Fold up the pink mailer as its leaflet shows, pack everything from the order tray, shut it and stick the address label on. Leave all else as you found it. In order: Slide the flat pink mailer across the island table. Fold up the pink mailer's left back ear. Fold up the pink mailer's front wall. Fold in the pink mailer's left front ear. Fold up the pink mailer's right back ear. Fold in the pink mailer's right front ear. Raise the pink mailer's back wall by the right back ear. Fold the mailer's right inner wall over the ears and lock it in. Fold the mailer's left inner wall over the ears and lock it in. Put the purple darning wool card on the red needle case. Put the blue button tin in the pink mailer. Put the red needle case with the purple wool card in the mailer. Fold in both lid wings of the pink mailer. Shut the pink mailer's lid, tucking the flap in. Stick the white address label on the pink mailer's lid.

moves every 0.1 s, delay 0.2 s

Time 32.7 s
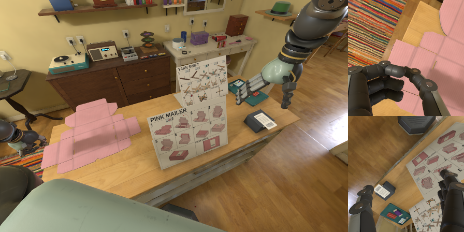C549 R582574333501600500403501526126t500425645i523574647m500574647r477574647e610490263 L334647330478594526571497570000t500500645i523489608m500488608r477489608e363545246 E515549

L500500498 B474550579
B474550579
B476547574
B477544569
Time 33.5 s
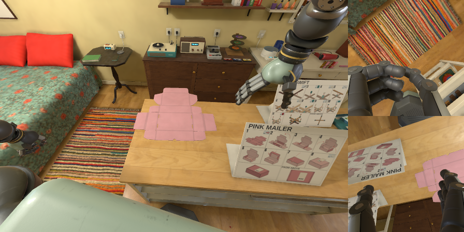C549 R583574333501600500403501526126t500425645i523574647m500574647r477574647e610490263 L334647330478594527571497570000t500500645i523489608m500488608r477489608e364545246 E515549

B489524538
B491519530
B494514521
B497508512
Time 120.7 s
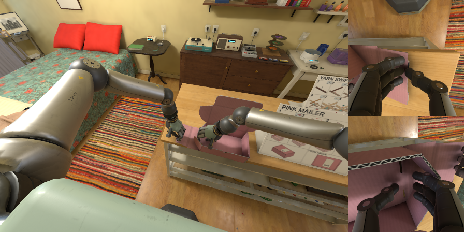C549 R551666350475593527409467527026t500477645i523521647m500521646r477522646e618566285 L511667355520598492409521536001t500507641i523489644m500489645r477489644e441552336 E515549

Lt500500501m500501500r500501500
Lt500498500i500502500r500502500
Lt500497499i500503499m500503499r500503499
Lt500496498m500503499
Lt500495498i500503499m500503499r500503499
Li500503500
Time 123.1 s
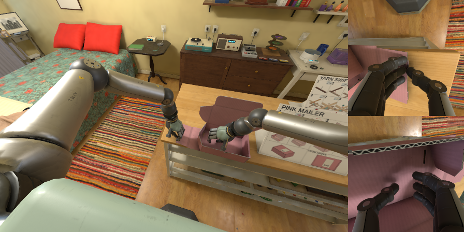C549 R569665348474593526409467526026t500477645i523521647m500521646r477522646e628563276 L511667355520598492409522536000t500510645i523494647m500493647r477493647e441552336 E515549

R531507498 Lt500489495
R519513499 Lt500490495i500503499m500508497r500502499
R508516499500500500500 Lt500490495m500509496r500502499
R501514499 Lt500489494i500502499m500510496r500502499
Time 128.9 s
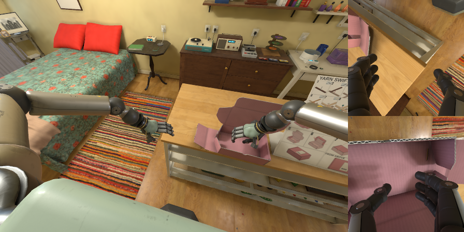C549 R600655343477596518407473525044t500464646i523526647m500526646r477526646e636554267 L489654349551586508415552492112t500566645i523436647m500436647r477437646e391557313 E515549

R539487483499500495500 L496488516501514526500
R537493484499500496500 L496489517501514526500
R536497485498501496500 L496490516501513525500
R535499486498501495500 L496490516501512524500
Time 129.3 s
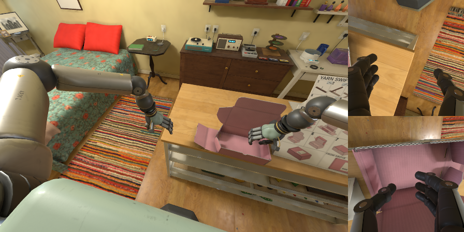C549 R617648335485598516406481526037t500471645i523526647m500526646r477526646e642548258 L486649356518598502402517511112t500566645i523436647m500436647r477437646e410546326 E515549

R522501491 L498493510501508516500
R507501496
hold
L498501499500500500500
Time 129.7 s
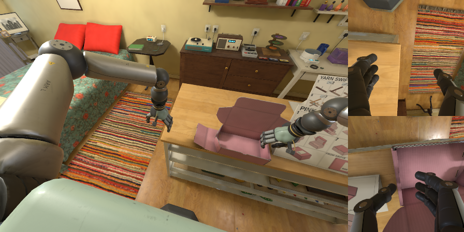C549 R629648330489598514405486528036t500472645i523526647m500526646r477526646e643547253 L484645361490599503404490526112t500566645i523436647m500436647r477437646e431539334 E515549

hold
hold
L500501499
L499502499
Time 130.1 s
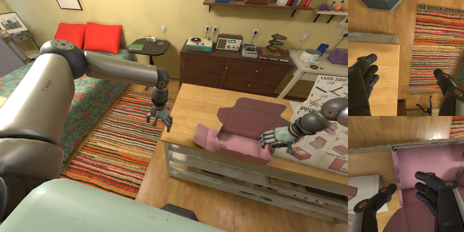C549 R629648330489598514405486528036t500472645i523526647m500526646r477526646e644547253 L484646361490599503404489526112t500566645i523436647m500436647r477437646e432539334 E515549

hold
L499501499
hold
hold
R504507500499500497500t500503500i500496500m500497500r500497500
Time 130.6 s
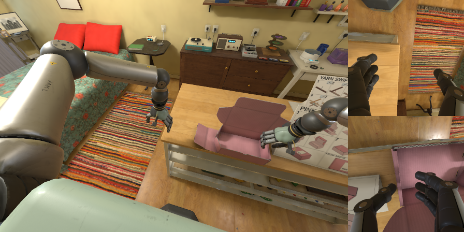C549 R629648330489598514405486528036t500472645i523526647m500526646r477526646e644547253 L484646361490599503404489526112t500566645i523436647m500436647r477437646e432539334 E515549

R508515501498500494500t500505500i500495500m500496500r500495500
R506520501498500495500i500495500m500496500
R502521500498500498500t500505500i500495500m500496500r500495500e494505513
R501521500497501498500t500501500i500499500m500500501r500499500
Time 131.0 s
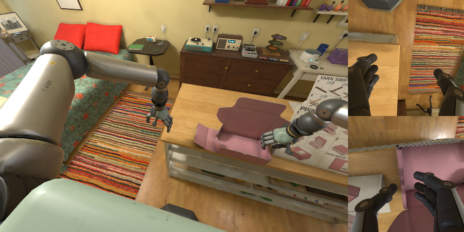C549 R631652331495599512404491528031t500474645i523523647m500523646r477523646e643548255 L484646361490599503404489526112t500566645i523436647m500436647r477437646e432539334 E515549

R500520499t500505499i500497499m500498500r500498500
R499513499499500499500t500501500i500499500m500499500
Rt500502500i500498500
Rt500508498i500495499m500495499r500496499
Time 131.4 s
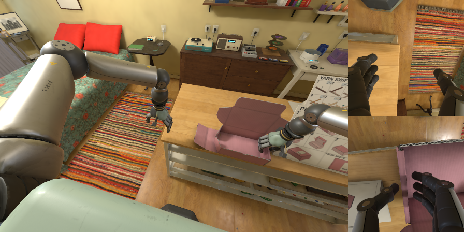C549 R632661331497600508404495529025t500478644i523520646m500521647r477520646e640551261 L484646361490599503404489526112t500566645i523436647m500436647r477437646e432539334 E515549

Rt500502500i500498500m500497500r500498500
Rt500504500i500496500m500495500r500496500
Rt500502501i500496500m500496500r500496500
Rt500503501i500496500m500495500r500496500
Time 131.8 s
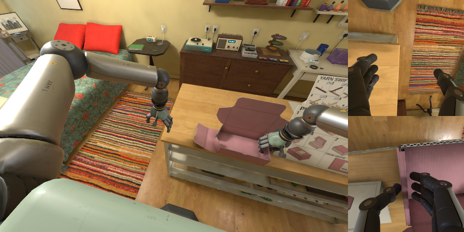C549 R632661331497600508404495529018t500482644i523516646m500518646r477517646e640551261 L484646361490599503404489526112t500566645i523436647m500436647r477437646e432539334 E515549

Rt500503500i500496500m500495500r500496500
Rt500504500i500496500m500496500r500496500
Rt500499500i500496500m500495500r500496500
Ri500495500m500495500r500496500
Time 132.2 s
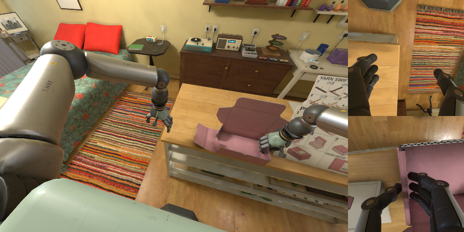C549 R632661331497600508404495529010t500484645i523512646m500513646r477513646e640551261 L484646361490599503404489526112t500566645i523436647m500436647r477437646e432539334 E515549

Ri500501500m500495500r500496500
Rm500499500r500496500
Ri500502500m500501500r500495500
Rt500503499i500498499m500498499r500499499
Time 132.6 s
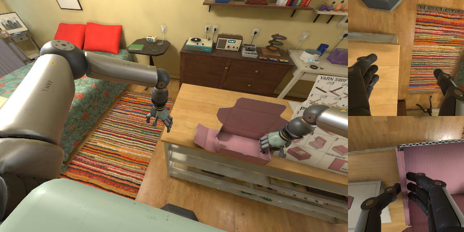C549 R632661331497600508404495529008t500483645i523510647m500509647r477509647e640551261 L484646361490599503404489526112t500566645i523436647m500436647r477437646e432539334 E515549

Rt500510496i500494498m500494498r500497498
Rt500516494i500491497m500491497r500494497
R498501499t500517493i500492497m500491496r500492496
R491500500m500491496
R481500501r500492496
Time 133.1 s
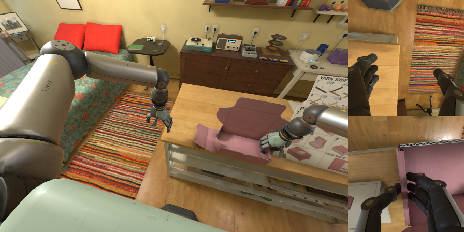C549 R632661331497600508404495529005t500485644i523508646m500508646r477508646e640551261 L484646361490599503404489526112t500566645i523436647m500436647r477437646e432539334 E515549

R473500501500499500500r500492497
R466500502
R459500502
R453501502e489500518
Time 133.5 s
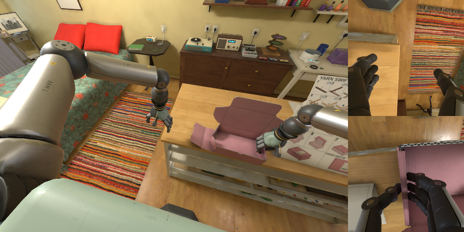C549 R625661331497600508404495528004t500485644i523508646m500507646r477507646e639552263 L484646361490599503404489526112t500566645i523436647m500436647r477437646e432539334 E515549

R448501502500499500500
R445500503
R446500503500499500500
R450500503
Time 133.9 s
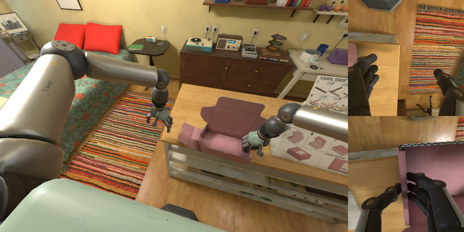C549 R605662333497600508404495528004t500485644i523508646m500507646r477507646e635553269 L484647361490599503404489526112t500566645i523436647m500436647r477437646e432540334 E515549

R457500502500499500500
R464501501e482501519
R471500501
R477500501
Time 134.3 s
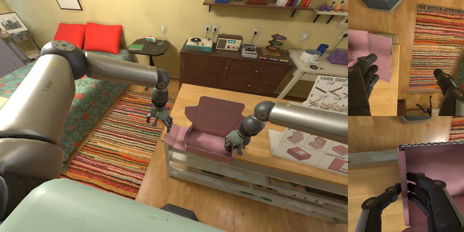C549 R584662334497600508404495526004t500485644i523508646m500507646r477507646e627555278 L484647361490599503404489526112t500566645i523436647m500436647r477437646e433540334 E515549

R488501500
hold
R500500499
hold
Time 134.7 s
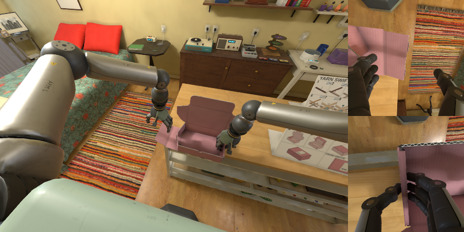C549 R574662335497600508404495526004t500485644i523508646m500507646r477507646e622555283 L484647361490599503404490526112t500566645i523436647m500436647r477437646e433540334 E515549

Rt500518491i500491496m500489495r500491496 L501503499
Rt500526486i500486494m500484493r500487494 L507516500501502502500
Rt500527485i500485493m500484492r500486493 L514529500501503504500
Rt500527485 L520529498501503504500
Rm500484492 L524520495
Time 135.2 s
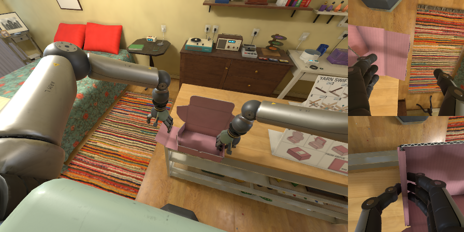C549 R574661335497600508404495526004t500485644i523508646m500507646r477507646e622555283 L486649361489599503404488527112t500566645i523436647m500436647r477437646e435541335 E515549

L527510492501501501500e528507502
L529504490e529501501
L531501489e528502500
Rt500521489i500489495m500488494r500489495 L527500490
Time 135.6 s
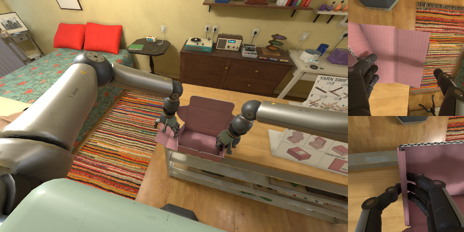C549 R574661335497600508404495526003t500486644i523507646m500507646r477506646e622555283 L496658359485599504406484530112t500566645i523436647m500436647r477437646e448547336 E515549

Rt500507497i500496498m500496498r500496498 L498496499
Rt500499500i500501500m500501500r500501500 L467491508500500498500t500497500i500500499m500501500r500502500
L451488509498498493500t500494500i500504499m500505500r500506500
R498497499500500501500i500501500m500501500r500501500 L448487504496497487500t500491500i500507500m500508500r500509500
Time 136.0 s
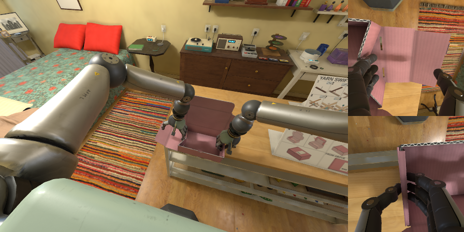C549 R574662335497600508404494526004t500485644i523508646m500507646r477507646e621555283 L503658357484599505406484530112t500566645i523436647m500436647r477437646e455548336 E515549

R499479499503501505500t500500499i500501500 L450486500495497483500t500490500i500510500m500510500r500506500e418491482
R499463501506502509500t500498500i500503500m500503500r500503500 L452488498495496481500t500493500i500506500m500505500r500506500
R488468509507501512500t500493500i500509500m500509500r500509500 L456495497495495478500t500501500i500505500m500504500
R474483519507500512500t500489500i500511500m500513499r500514499 L461505495494495476500t500501500
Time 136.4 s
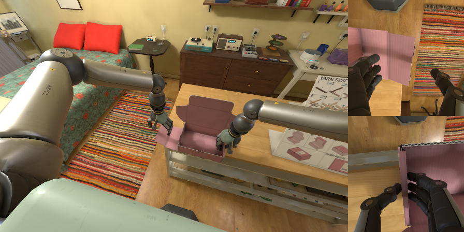C549 R574658335494599510404491527008t500483644i523510646m500509647r477509646e625554280 L483652359501600500404501527097t500558645i523443647m500443647r477444646e424544331 E515549

R466496525506499511500m500510500r500511500 L465513496494496475500t500499500m500502500
R467506526506499510500t500496500r500506500 L468517496495496475500t500496500
R477523517504499506500t500500501i500502501 L472520494495495474500t500496500i500503500m500503500r500503500
R489537508t500503501e488521509 L476523494496495475500t500499500i500501500m500501500r500501500
